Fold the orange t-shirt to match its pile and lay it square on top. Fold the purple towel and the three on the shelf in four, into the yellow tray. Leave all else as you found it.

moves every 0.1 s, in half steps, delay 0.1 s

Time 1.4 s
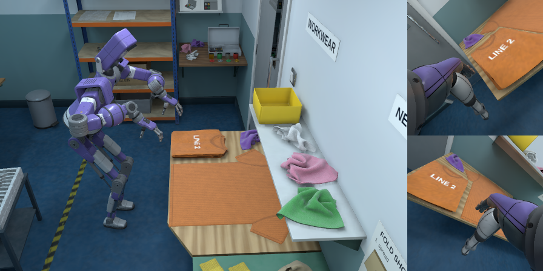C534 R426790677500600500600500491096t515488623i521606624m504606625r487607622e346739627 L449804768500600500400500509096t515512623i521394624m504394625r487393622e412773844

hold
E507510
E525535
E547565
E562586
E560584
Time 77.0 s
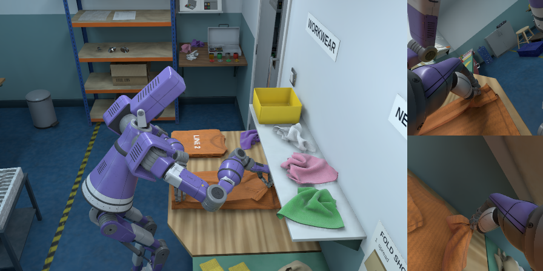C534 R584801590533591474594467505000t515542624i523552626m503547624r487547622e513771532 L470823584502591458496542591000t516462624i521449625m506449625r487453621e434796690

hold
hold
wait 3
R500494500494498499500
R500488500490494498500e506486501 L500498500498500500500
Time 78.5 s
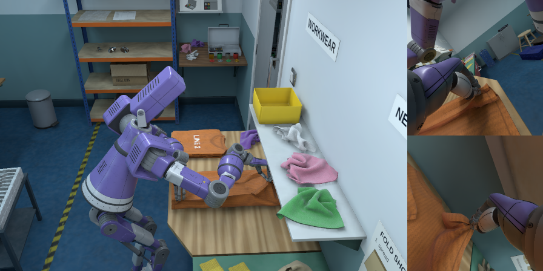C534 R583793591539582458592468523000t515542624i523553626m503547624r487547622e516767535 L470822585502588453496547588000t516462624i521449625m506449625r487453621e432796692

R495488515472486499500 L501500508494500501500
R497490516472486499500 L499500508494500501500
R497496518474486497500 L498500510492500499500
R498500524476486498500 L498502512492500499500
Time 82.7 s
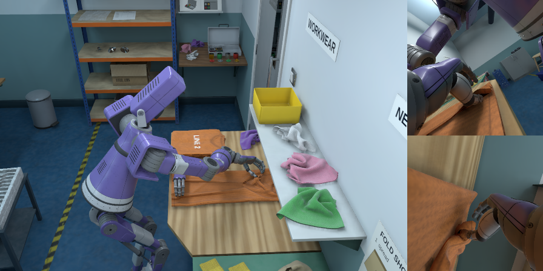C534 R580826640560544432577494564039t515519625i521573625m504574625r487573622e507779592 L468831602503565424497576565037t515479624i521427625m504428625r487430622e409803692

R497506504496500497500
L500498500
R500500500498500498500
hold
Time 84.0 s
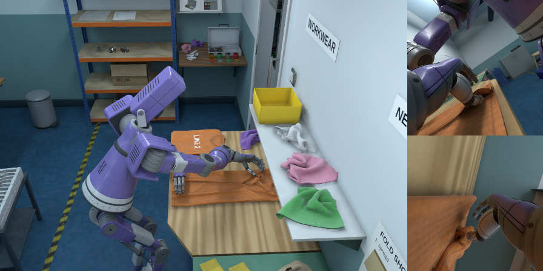C534 R579827645560542432577494564040t515519625i521574625m504574625r487575621e503778598 L468829605504567426496574567036t515479624i521428625m504428625r488428621e408801694

R493492517506500503500 L500490520508498501500
R492490513506500503500 L500488522510498502500e501476527
R490486508506500503500 L498486524512498500500
R489484504505500505500e517490483 L499486528512498500500
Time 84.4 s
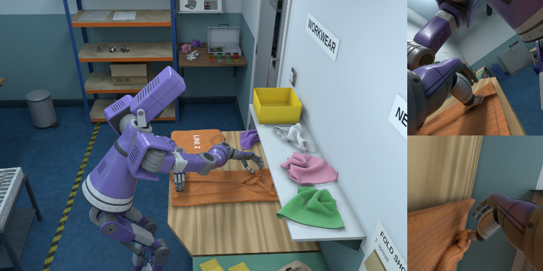C534 R578825648559546434577493564040t515519625i521574625m504574625r487575621e503777600 L468827609505572431495570572036t515479624i521428625m504428625r488428621e408797699

R486480499511500506500 L500484531512496502500
R483476491517502509500 L503484529514492503500
R476466473522504512500 L507480530518488503500
R471454458526504515500 L510478532520484504500
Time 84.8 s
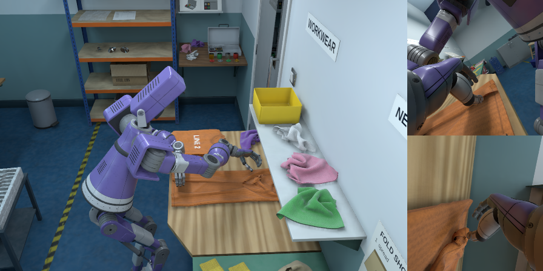C534 R574821648556555438578492563040t515519625i521574625m504574625r487575621e507776594 L468824616507579439491561579036t515479624i521428625m504428625r488428621e406791705

R464446441528504515500 L516476533520482504500
R461442426530504516500 L522474535520482504500
R460454419530504516500 L522476535520484504500
R461466413529506518500e511498388 L524476537520482504500
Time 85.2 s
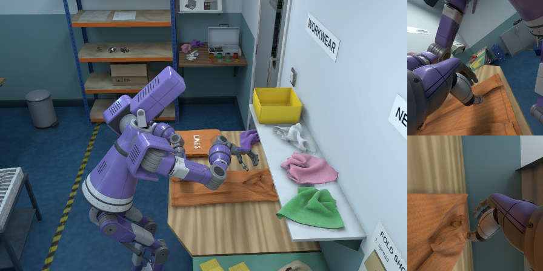C534 R566810636548573451580487559040t515519625i521574625m504574625r487575621e515776573 L472819624511587452479549585036t515479624i521428625m504428625r488428621e406783711

R465482416527506517500 L521480539517478505500
R471490417525508517500 L521480540515474507500
R472498411523508518500 L519482542513472508500
R474500410521508516500 L519484540513474508500
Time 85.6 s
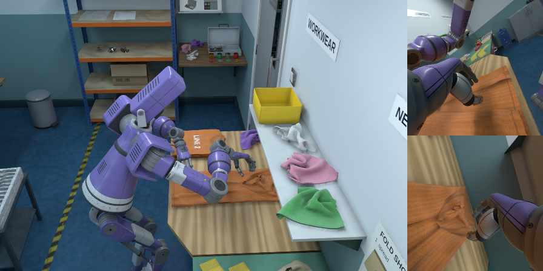C534 R559807619537586465584485553040t515519625i521574625m504574625r487575621e515777550 L477815632514593466463537585036t515479624i521428625m504428625r488428621e406776715

R477500406521508516500 L519486540513474508500e497470514
R477500404519508516500 L519486538513476508500
R481500407519508516500 L519486538511476506500
R482502411518506513500e460448397 L516490535511478506500
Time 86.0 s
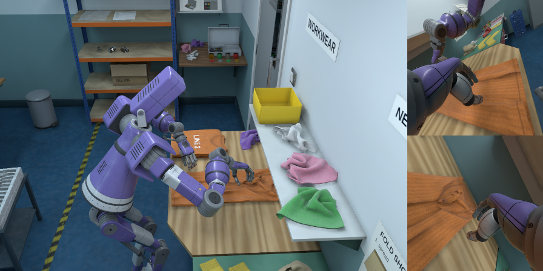C534 R553807600526594477588487547040t515519625i521574625m504574625r487575621e509774528 L481812641513596476446527580036t515479624i521428625m504428625r488428621e405770718

R483500416516506513500 L514492535511480506500
R485498418516506511500 L517490532509482506500
R487498426514504511500 L515492529509484506500
R489498429512504510500 L513494527507484505500
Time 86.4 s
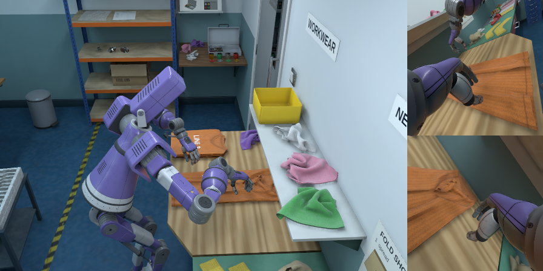C534 R549807583517598488590489542040t515519625i521574625m504574625r487575621e500762507 L484810648512598485434519573036t515479624i521428625m504428625r488428621e404768719

R491500439511504508500 L510494524508486503500
R493500450509502506500 L509496520506490503500
R496500469 L506498511504494503500
R498500487502502502500
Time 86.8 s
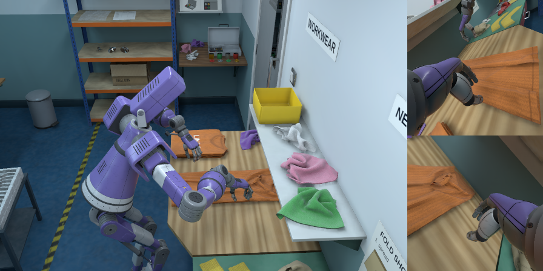C534 R547807573512599495591491539040t515519625i521574625m504574625r487575621e491747496 L486809653511599490428515568036t515479624i521428625m504428625r488428621e405766719

hold
hold
E502500
E517500
E542500
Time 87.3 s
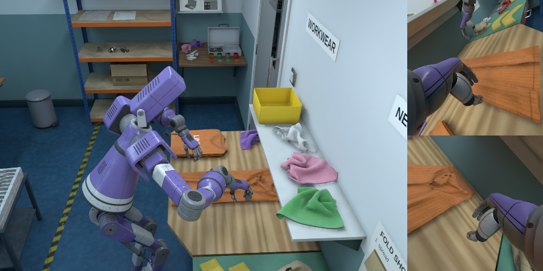C534 R547807571511599495592492539040t515519625i521574625m504574625r487575621e490745495 L486809653510599491427514567036t515479624i521428625m504428625r488428621e405766719

E564500
E568500
E549500
hold
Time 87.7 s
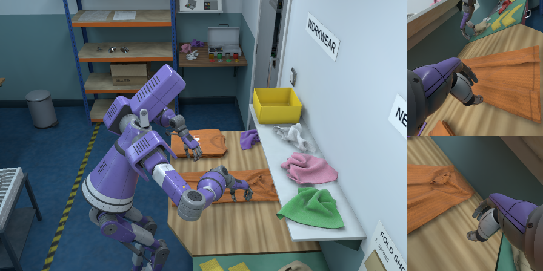C534 R547807571511599495592492539040t515519625i521574625m504574625r487575621e490745495 L486809653510599491427514567036t515479624i521428625m504428625r488428621e405766719

hold
hold
hold
hold
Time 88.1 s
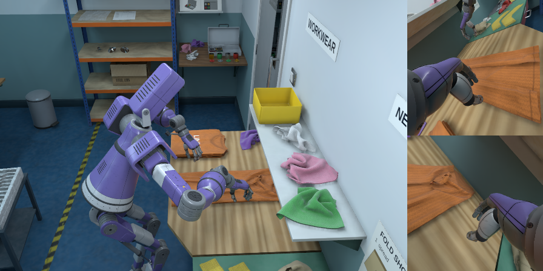C534 R547807571511599495592492539040t515519625i521574625m504574625r487575621e490745495 L486809653510599491427514567036t515479624i521428625m504428625r488428621e405766719

hold
B501501499
B505503491
B513507477
B524511460
B533515446
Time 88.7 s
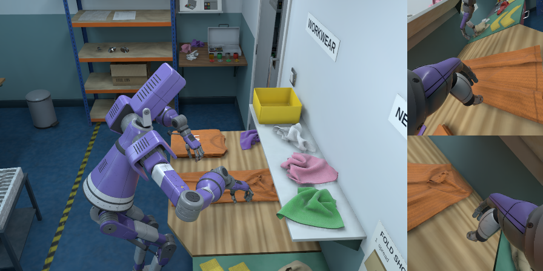C534 R548807568511599495593491535040t515519625i521574625m504574625r487575621e489745495 L490809653510599491430514570036t515479624i521428625m504428625r488428621e410766722

B541518435
B544520430
B545520427
B543520428
